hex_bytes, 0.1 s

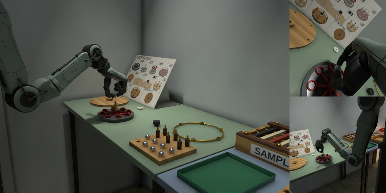R -140 291 1190, 3 100 1, 78 -3 63, 6, tips 22 37 129, 25 70 130, 8 54 76, -14 51 67. Base. Camera 380, 0 23 97, 100 -1 0

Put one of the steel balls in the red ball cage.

86980D89F800800800FFF800800800800800800800800800800800800800800800
